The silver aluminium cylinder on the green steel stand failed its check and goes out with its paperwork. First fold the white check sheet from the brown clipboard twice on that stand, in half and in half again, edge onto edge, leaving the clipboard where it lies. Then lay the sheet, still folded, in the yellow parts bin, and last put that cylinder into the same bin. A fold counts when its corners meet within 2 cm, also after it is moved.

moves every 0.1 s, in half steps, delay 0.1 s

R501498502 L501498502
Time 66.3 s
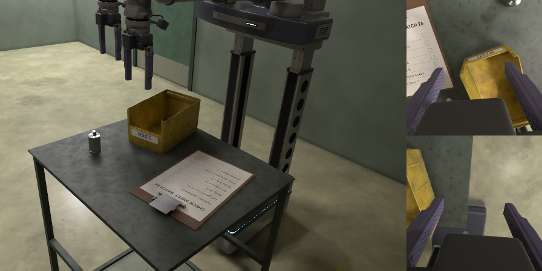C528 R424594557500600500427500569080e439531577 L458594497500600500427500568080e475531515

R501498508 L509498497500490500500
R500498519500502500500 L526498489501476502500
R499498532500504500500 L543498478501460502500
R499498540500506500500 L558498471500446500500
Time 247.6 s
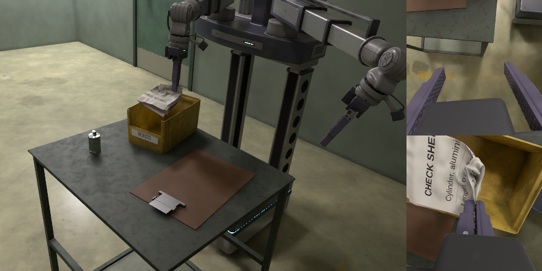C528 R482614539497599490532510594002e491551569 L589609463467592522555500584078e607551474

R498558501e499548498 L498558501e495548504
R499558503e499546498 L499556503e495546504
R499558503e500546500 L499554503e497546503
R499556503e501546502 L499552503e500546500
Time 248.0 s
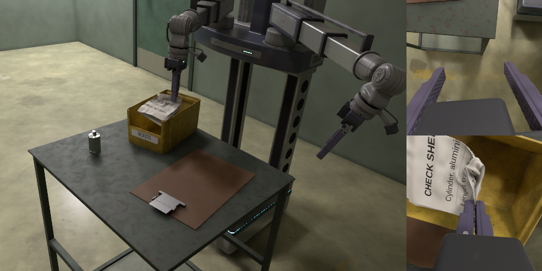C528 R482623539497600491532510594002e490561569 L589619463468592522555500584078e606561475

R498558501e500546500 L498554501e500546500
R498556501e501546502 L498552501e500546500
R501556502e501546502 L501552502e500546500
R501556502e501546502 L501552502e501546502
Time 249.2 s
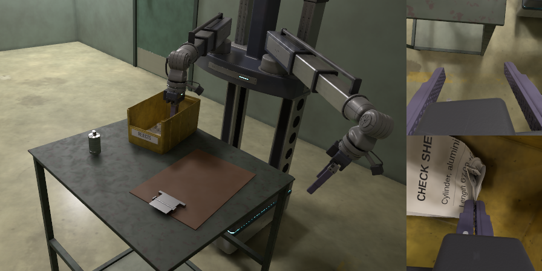C528 R482651539497599490532510594002e490588569 L589646463466591522555500584078e607588474

R501498502
hold
hold
R499498503500500500532
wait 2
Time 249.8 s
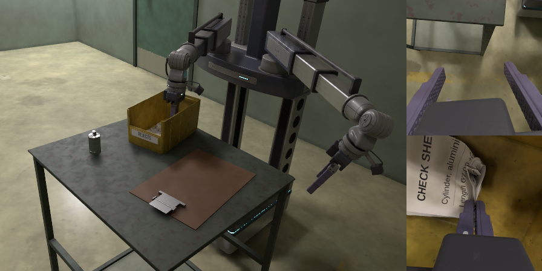C528 R482651539497599490532510594002e491588569 L589646463466592522555500584078e607588474

hold
hold
hold
hold
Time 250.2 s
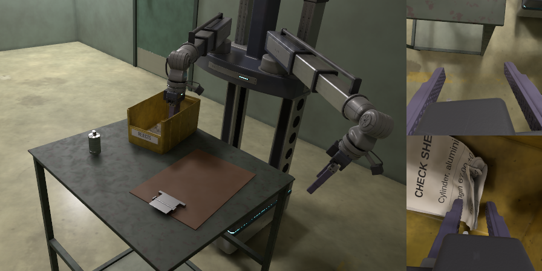C528 R482651539497599490532510594034e491588569 L589646463466592522555500584078e607588474

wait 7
R498496501 L500496500
R498488501e500490500 L500486500e502490499
R499474503e501476502 L499474503e500476500
R499460503e501464502 L499458503e501464502
R499446503e501456504 L499446503e504456499
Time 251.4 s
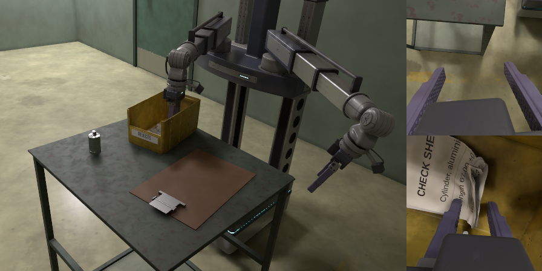C528 R482649539497599490532510594034e490586569 L589644463466592522555500584078e607586474

R500438500e501454504 L498436501e509454495
R500438500e501454504 L498436501e507454495
R499438503e501454504 L501438502e504454499
R499438503e501454504 L501440502e503454501
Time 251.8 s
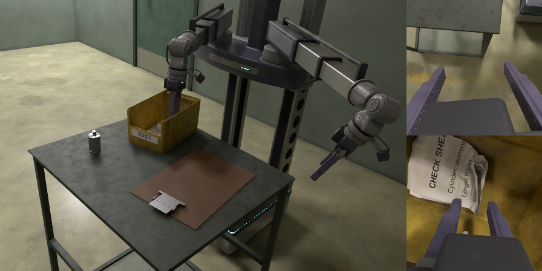C528 R482639539496599490532511594034e491576569 L589634463465591523555500584078e608576474

R499438503e501454502 L499440503e502454499
R498440501e500454500 L498444501e500454500
R498440501e501454502 L498442501e500454500
R499442503e501454502 L499444503e500454500
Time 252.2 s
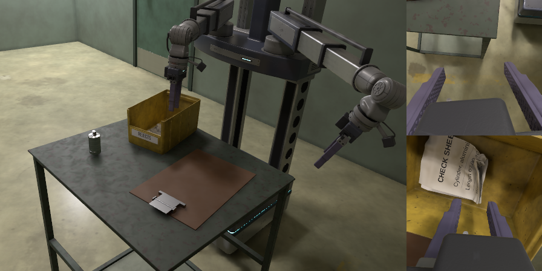C528 R482629539496599490532511594034e491566570 L589624463465591523555500584078e608566474

R499448503e500454500 L499450503e497454503
R499462503e499464498 L499464503e495464504
hold
hold
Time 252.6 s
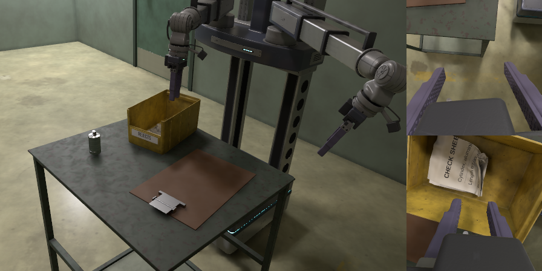C528 R482620539497599490532510594034e490557569 L589615463466591522555500584078e607557474

hold
hold
R496498499500498500503
R479498488500486500500
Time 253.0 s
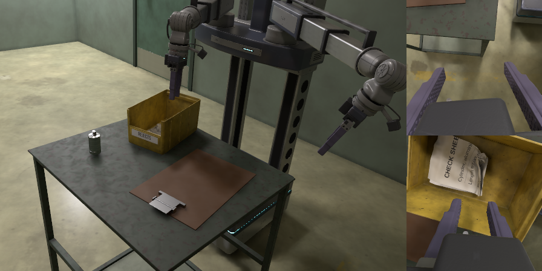C528 R482619539497599490532510594034e490557569 L589615463466592522555500584078e607557474

R457498473501470502509
R434498455501454504500
R417498444502444506506
R409498439503438508500
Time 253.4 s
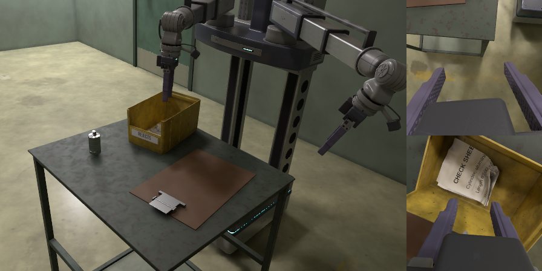C528 R474619533497599490512510599043e483557563 L589615463466592522555500584078e607557474

R408498437505436507506
R405498436505434507500
R405498436504436505506
R408498437502436506500
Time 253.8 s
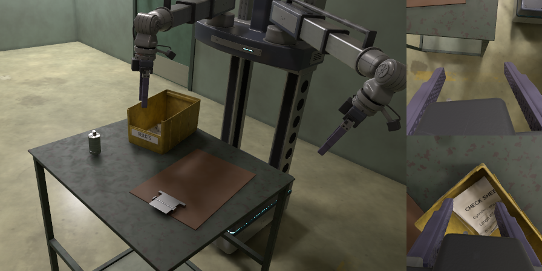C528 R455620520497600492467507594055e466557548 L589615463466592522555500584078e607557474

R408498437502434506506
R409498439502436506500
R409498441504438505503
R423498449503446503500
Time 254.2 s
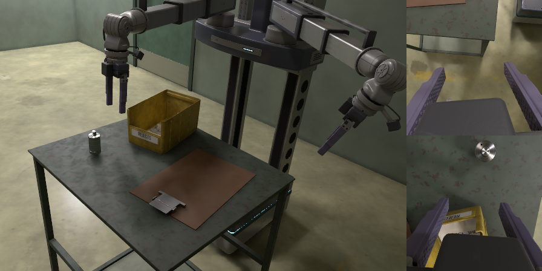C528 R436620506497600493429503570067e449557534 L589615463466592522555500584078e607557474

R443498463501458504500
R470496481501478502500
R490496495
hold
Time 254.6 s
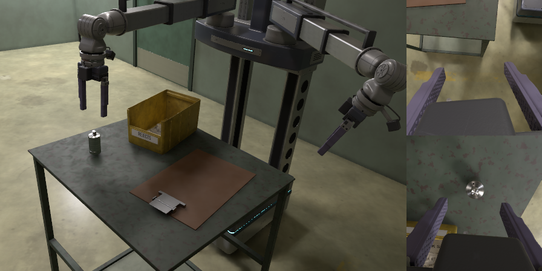C528 R424620498497600494411500546070e437557524 L589615463467592522555500584078e607557474

hold
R501500502 L499500503
R501510502e503514501 L499510503e500514500
R501526502e503528501 L499526503e500528500
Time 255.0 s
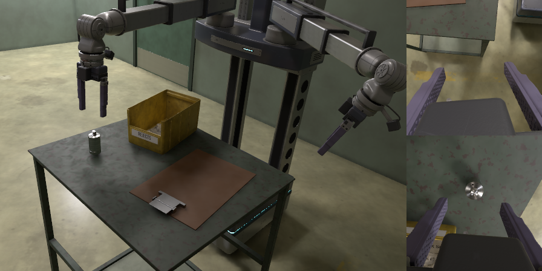C528 R424620498497600494411500546070e437557524 L589615463467592522555500584078e607557474

R501542502e501540502 L501540502e501540502
R499554503e500546500 L501552502e497546503
R499558503e499546498 L499558503e493546505
R499558503e500546500 L499556503e493546505
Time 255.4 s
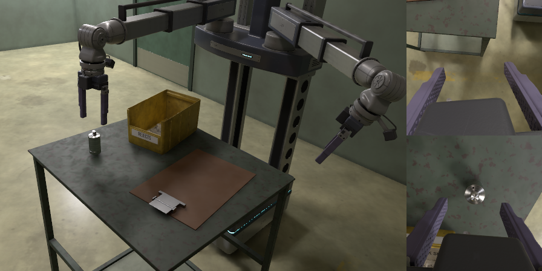C528 R424627498497600494411500546070e437565524 L589623463467592522555500584078e607565475

R501556502e500546500 L499552503e500546500
R501558502e500546500 L500554500e500546500
R501556502e501546502 L501552502e500546500
R499556503e500546500 L499552503e500546500
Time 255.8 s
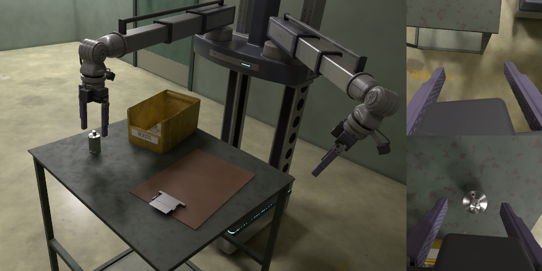C528 R424638498497600494411500546070e437575524 L589633463468592521555500584078e606575475

R499554503e501546502 L499550503e500546500
R499546503e501546502 L499542503e503546497
R499532503e501536502 L501528502e507536495
L501510502
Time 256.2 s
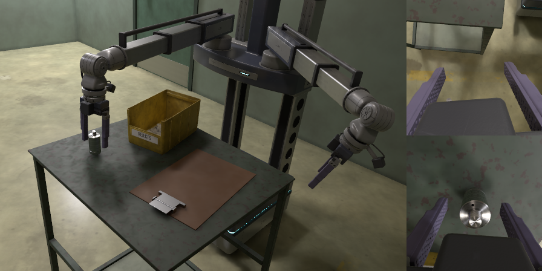C528 R424648498497600494411500546070e437585524 L589643463467592522555500584078e607585475

hold
hold
hold
R499498498500498500500
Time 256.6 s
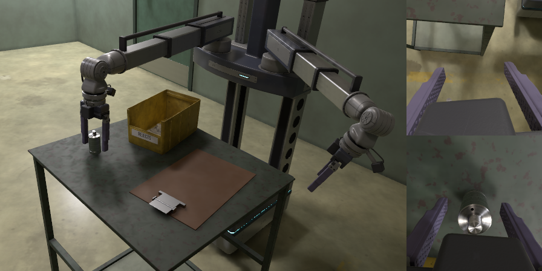C528 R424649498497600494411500546070e437587524 L589644463467592522555500584078e607587474

R497498497500498500460
R497498497498500501460
R498498501498500501460
R501498502
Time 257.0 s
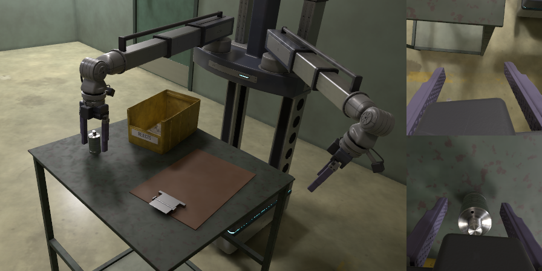C528 R423649497497600493411500546070e437587524 L589644463467592522555500584078e607587474

R501498502500500500460
R501498502500500500460
R499498503500500500460
R499498503500500500465
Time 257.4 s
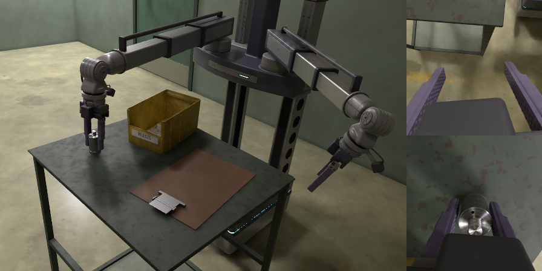C528 R424649497497600493411500545035e437587524 L589644463467592522555500584078e607587474

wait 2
R500496500 L499494503
R500486500e499488498 L499484503e500488500
R501470502e500474500 L499470503e500474500
R499454504e501460502 L501454502e502460499
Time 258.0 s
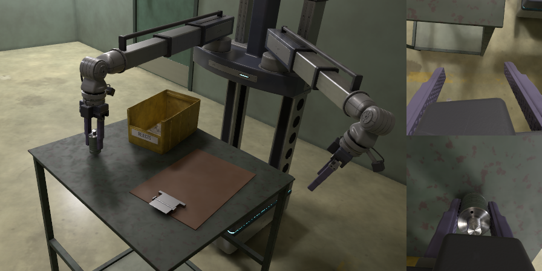C528 R424648497497600493411500545035e437586524 L589643463466591522555500584078e607586474

R499442503e501454502 L501442502e505454496
R499434503e501452502 L499434503e509452495
R501438502e501454502 L499438503e505454496
R501436502e501454502 L501440502e504454499
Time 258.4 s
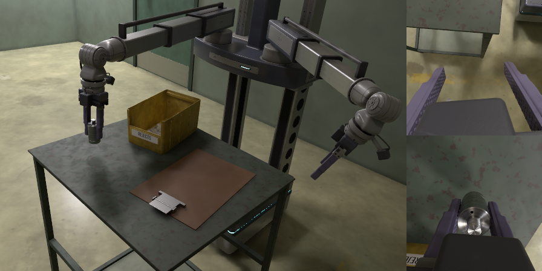C528 R424638497496600493411500545035e437577524 L589633463465591523555500584078e608577474

R499436503e500454500 L501440502e502454499
R499436503e500454500 L499440503e502454499
R499436503e500454500 L499440503e502454499
R501436502e500454500 L499440503e502454499
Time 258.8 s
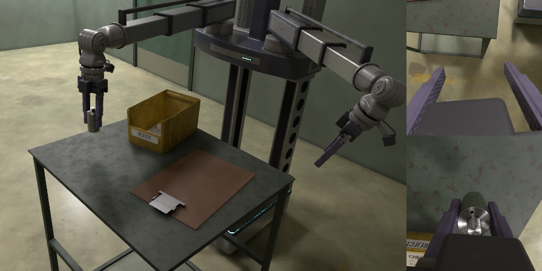C528 R423628497496600493411500545035e437567524 L589623463465591523555500584078e608567474

R501436502e500454500 L501440502e502454499
R501440502e500454500 L501444502e500454500
R499448503e499454498 L499452503e497454503
R499460503e499464498 L499464503e493464505
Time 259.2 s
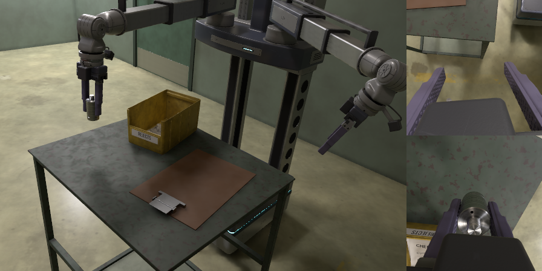C528 R424618497496600493411500545035e437557524 L589613463465591523555500584078e608557474

hold
hold
hold
hold
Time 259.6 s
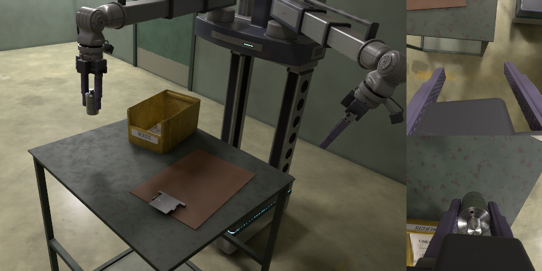C528 R424615497497600493411500545035e437552524 L589610463467592522555500584078e607552474

hold
R519496517500498500500 L499496503
R542496530500496500500
R566496545500494500500
R580496553500492500500
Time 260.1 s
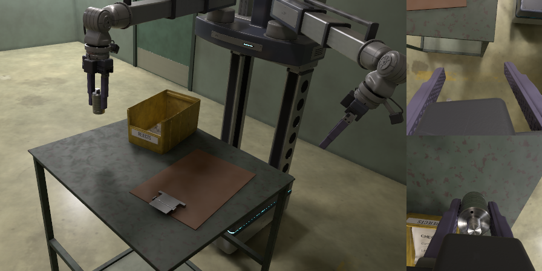C528 R429615500497600493410500544035e441552526 L589610463467592522555500584078e607552474

R586496557500490500500
R587496556500490500500
R587496556501492497500
R587498556501492497500
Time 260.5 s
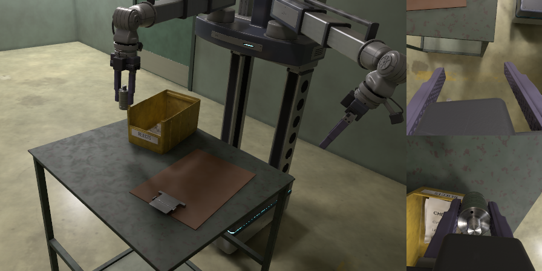C528 R447615512497600493407500538035e457552538 L589610463467592522555500584078e607552474

R587498556500490500500
R585496555500490500500
R572496547500492500500
R552498535499494498500
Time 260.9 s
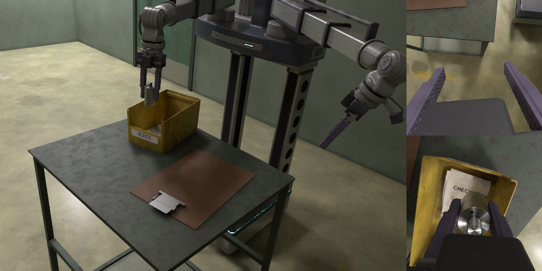C528 R465615523497600493405500532035e473552550 L589610463467592522555500584078e607552474

R528498520
hold
hold
hold
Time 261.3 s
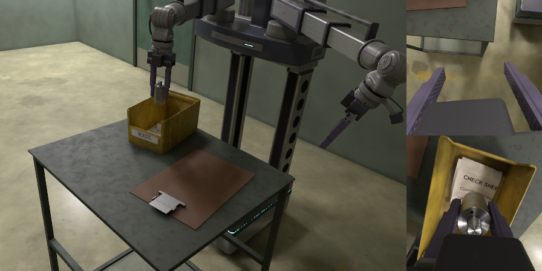C528 R470615526498600493405500530035e479552555 L589610463467592522555500584078e607552474

hold
R501498497501490502500
R504498492501478502500
R507498485500466500500
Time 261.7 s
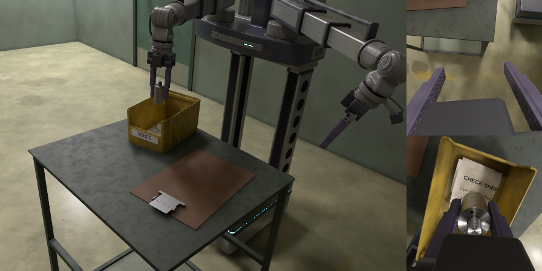C528 R471615525498600493403500525035e479552554 L589610463467592522555500584078e607552474

R509498482500460500500
R507498485500462500500
R505498490500472500500
R502496495500484500500
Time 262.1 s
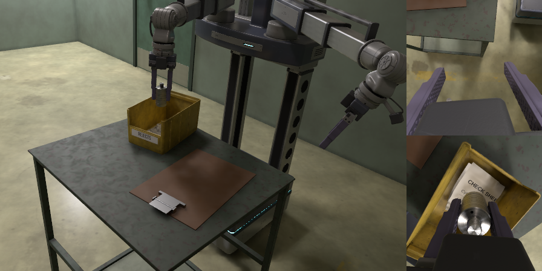C528 R472615522500600493400500499035e480552550 L589610463467592522555500584078e607552474

R500496500
hold
hold
R499500503 L499500503
R499510503e500514500 L499510503e502514499
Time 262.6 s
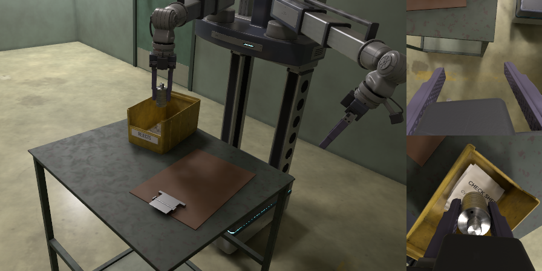C528 R473615521500600493400500495035e480552550 L589610463467592522555500584078e607552474

R499526503e500528500 L499524503e502528499
R499540503e500540500 L501540502e500540500
R500552500e499546498 L501552502e497546503
R500558500e499546498 L499556503e493546505
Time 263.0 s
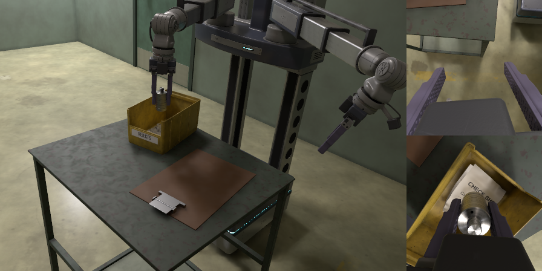C528 R473620521500600493400500495035e480557550 L589615463467592522555500584078e607557474

R499556503e500546500 L499554503e495546504
R499556503e501546502 L498554501e499546503
R499558503e500546500 L500554500e500546500
R501556502e500546500 L499552503e500546500
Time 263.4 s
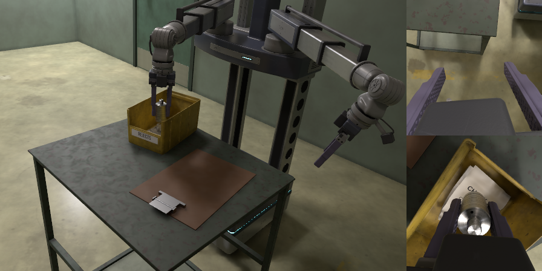C528 R473630521500600494400500495035e480567549 L589625463468592521555500584078e606567475

R499556503e500546500 L499552503e501546502
R499556503e500546500 L499552503e501546502
R499554503e500546500 L501550502e502546499
R501544502e501546502 L501540502e507546495
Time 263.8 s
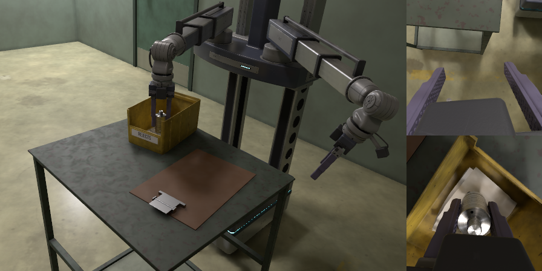C528 R473640521500600494400500495035e480577549 L589635463468592521555500584078e606577475

R500530500e501532502 L500526500e507532495
L498508501
L499496503
hold
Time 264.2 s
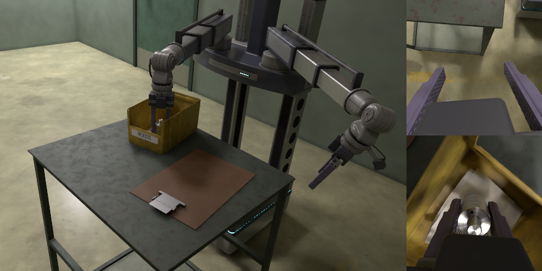C528 R473647521500600493400500495035e480584549 L589642463466592522555500584078e607584474

hold
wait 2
R499500503 L499498503
R499502503 L499502503
R499504503 L499504503
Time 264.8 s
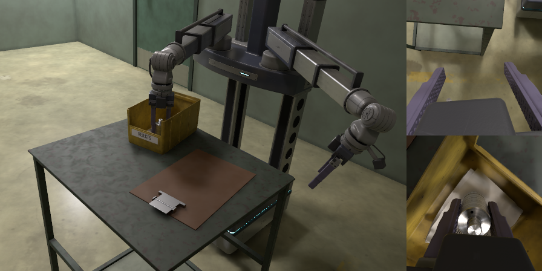C528 R473647521500600493400500495035e480584549 L589642463466592522555500584078e607584474

R499504503 L501504502
R499502503 L500502500
R501502502 L500500500
L499500503
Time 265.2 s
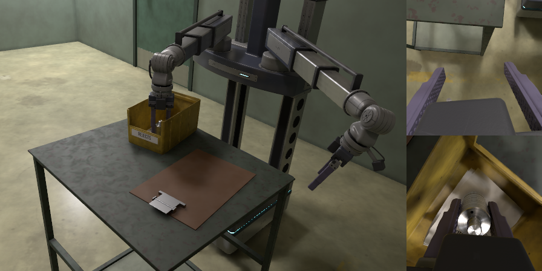C528 R472648521500600493400500495035e480585550 L589643463467592522555500584078e607585474

L499498503
R499496503 L498496501
hold
hold
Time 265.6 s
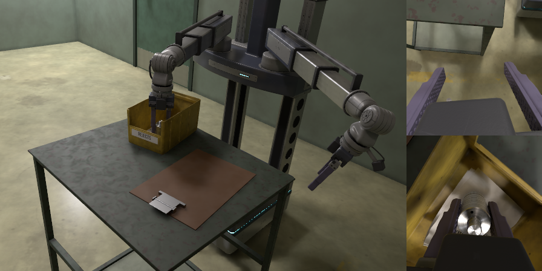C528 R473648521500600493400499495035e480585550 L589643463467592522555500584078e607585474

hold
hold
R500498500500500500512
hold
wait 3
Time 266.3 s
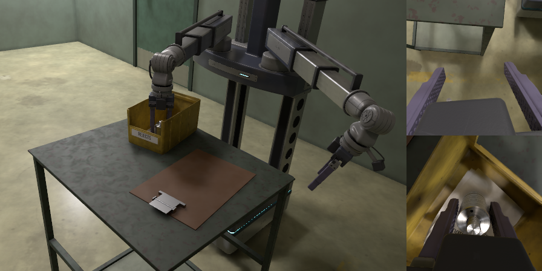C528 R473648521500600493400500495045e480585549 L589643463467592522555500584078e607585474

hold
hold
hold
hold
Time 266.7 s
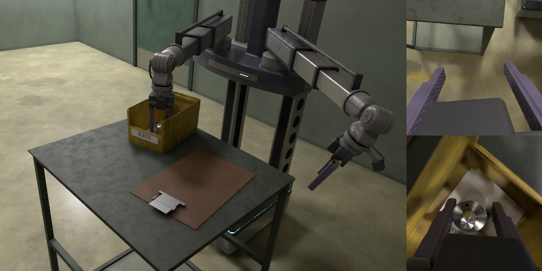C528 R473648521500600493400500495047e480585549 L589643463467592522555500584078e607585474

R499492503 L501492502
R499482503e500484500 L501480502e502484499
R499466503e500470500 L501466502e502470499
R499454503e500460500 L498452501e501460497
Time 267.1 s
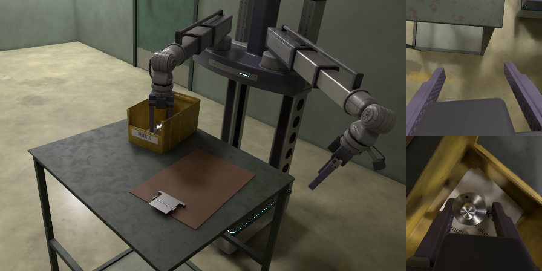C528 R473647521500600493400499495047e480584550 L589642463467592522555500584078e607584474

R499442503e501454502 L498442501e505454496
R498436501e501452502 L499436503e506452494
R500436500e501454502 L501436502e507454495
R501438502e500454500 L501440502e503454497
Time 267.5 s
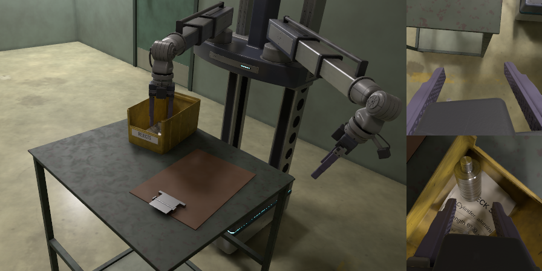C528 R472637521500600493400499495047e480575550 L589632463465591523555500584078e608575474

R501438502e501454502 L500440500e502454499
R499440503e500454500 L499442503e500454500
R499440503e500454500 L499442503e500454500
R499438503e500454500 L499440503e502454499
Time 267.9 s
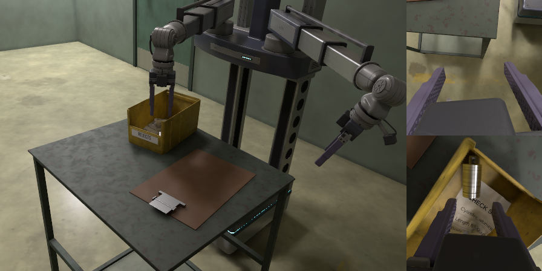C528 R473627521500600493400500495047e480565550 L589622463465591523555500584078e608565474

R499438503e500454500 L498440501e501454497
R498438501e500454500 L498440501e501454497
R498442501e500454500 L499444503e500454500
R501450502e501454497 L501452502e495454504
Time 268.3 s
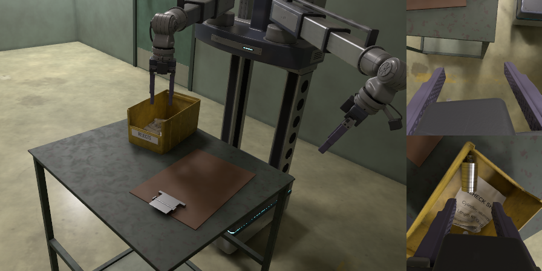C528 R473617521500600493400499495047e480555550 L589612463465591523555500584078e608555474

R501464502e501468497 L501468502e495468504
L499484503
hold
hold
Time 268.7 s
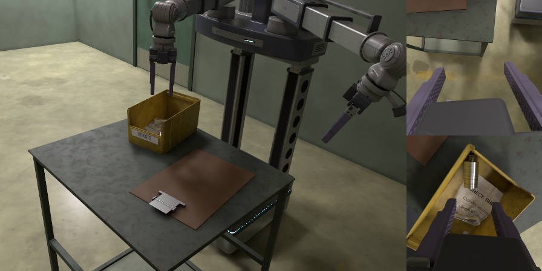C528 R473610521500600493400499495047e480548549 L590605463467592522555500584078e607548474

hold
hold
hold
hold
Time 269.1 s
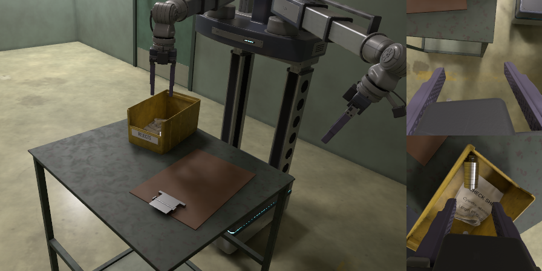C528 R473611521500600493400499495047e480548549 L589606463466591522555500584078e607548474

hold
hold
hold
hold
